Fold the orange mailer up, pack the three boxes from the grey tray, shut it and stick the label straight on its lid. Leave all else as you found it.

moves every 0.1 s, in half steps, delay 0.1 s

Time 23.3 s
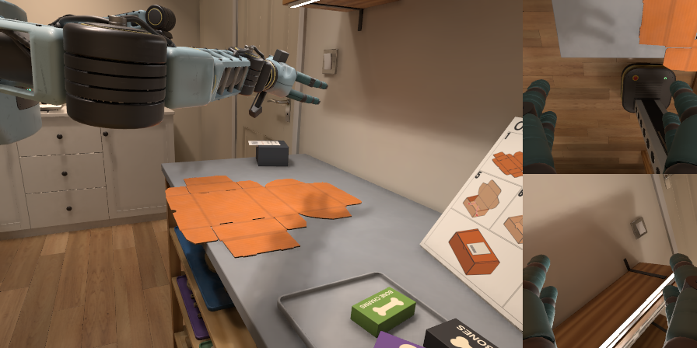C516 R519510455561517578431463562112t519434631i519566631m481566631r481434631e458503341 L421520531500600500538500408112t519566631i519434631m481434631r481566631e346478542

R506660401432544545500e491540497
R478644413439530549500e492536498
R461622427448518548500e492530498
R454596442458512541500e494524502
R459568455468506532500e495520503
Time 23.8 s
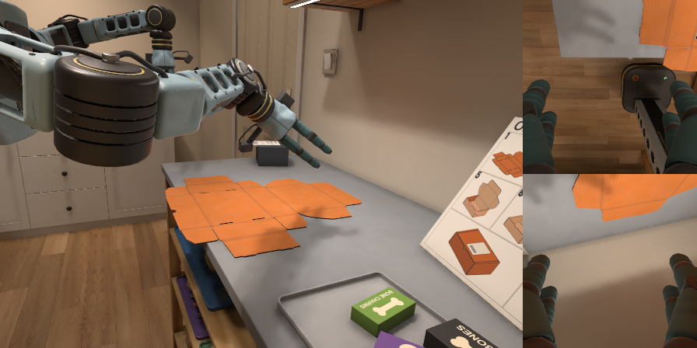C516 R517539438563561548456477587112t519434631i519566631m481566631r481434631e456510339 L421520531500600500538500408112t519566631i519434631m481434631r481566631e346478542

R471542472479502522500
hold
R493508493
hold
hold
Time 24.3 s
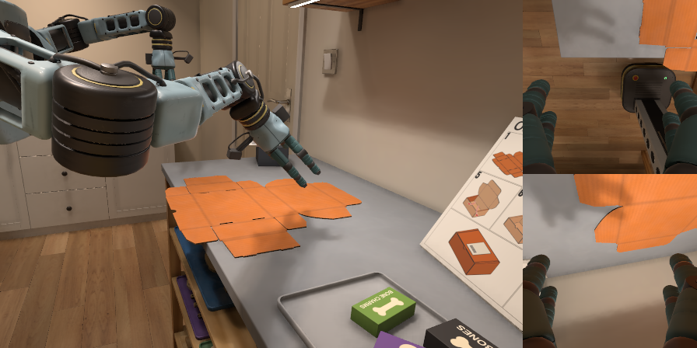C516 R513545434557571541459481589112t519434631i519566631m481566631r481434631e455512339 L421520531500600500538500408112t519566631i519434631m481434631r481566631e346478542

hold
hold
hold
R496498498
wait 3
L501498497502502499500t500499500i500501500m500501500r500499500
L510502493506518498500t500488500i500512500m500512500r500488500
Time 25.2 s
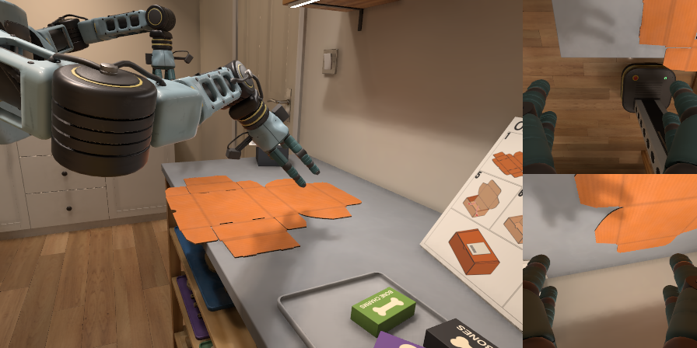C516 R513545434557571541459481589112t519434631i519566631m481566631r481434631e455512339 L421520531500600500538500407112t519566631i519434631m481434631r481566631e346478542

L524506488510538498500
L539510483517560496500t500489500i500511500m500511500r500489500
L553512478523578494500t500494500i500507500m500507500r500493500
L558514474526588492500t500492501i500512502m500512502r500488502
L561514475526592492500t500496500i500503500m500503500r500497500
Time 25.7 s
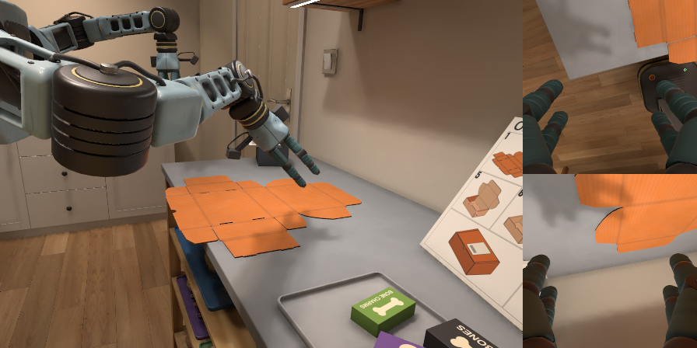C516 R513545434557571541459481589112t519434631i519566631m481566631r481434631e455512339 L429522528505599511498511401086t519551632i519449632m481449632r481551632e353475542

L561516475526594492500i500504500m500504500r500496500e540484491
L561516475527594493500t500486500i500522499m500522499r500478499
L561516475529596492500t500500499i500500499m500500499r500500499
L561516475528596491500t500491499i500513499m500513499r500487499
L561518475529596492500t500507499i500489499m500489499r500511499
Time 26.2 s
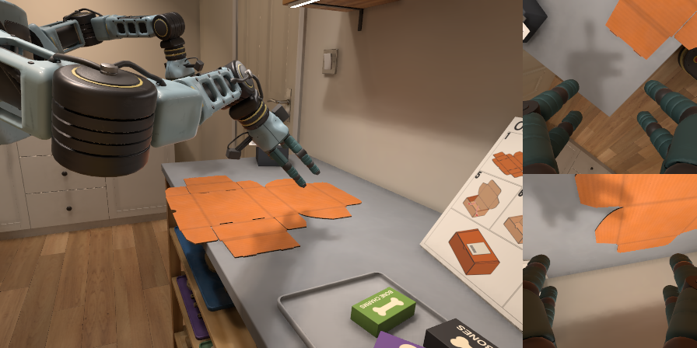C516 R513545434557571541459481589112t519434631i519566631m481566631r481434631e455512339 L441525524518596521444528422066t519543632i519461632m481461632r481539632e359473541

L562520477529594492500t500505500e525500495
L563522475534592493500
L563528475537590494500
L563532475541590493500
L563536475544588494500
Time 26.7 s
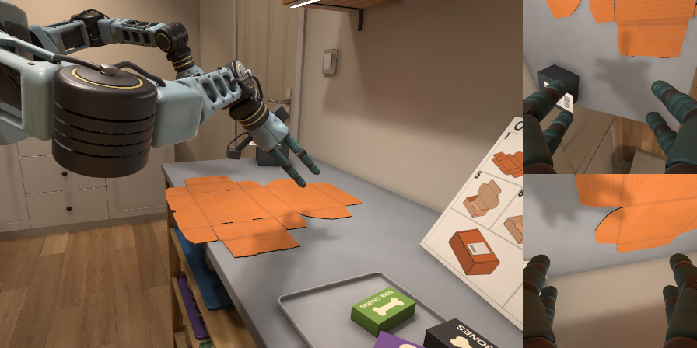C516 R513545434557571541459481589112t519434631i519566631m481566631r481434631e455512339 L455530520537590524411542480080t519548631i519452631m481452631r481548631e365473539

L563538475546588492500e536506492
L563538475546588492500e535504490
L563538475546588492500e535508490
L563540475548588491500e536512489
L563540478548586491500e536514489
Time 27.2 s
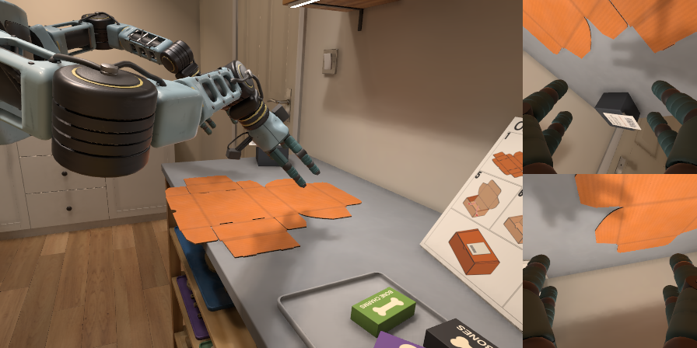C516 R513545434557571541459481589112t519434631i519566631m481566631r481434631e455512339 L469537515555580523422540547081t519548631i519451631m481451631r481549631e372474538

L561540479546584492500e535510488
L554536480541576493500e532516490
L545528484535564495500e524526496
L528516491524542496500e514526500
L514506495
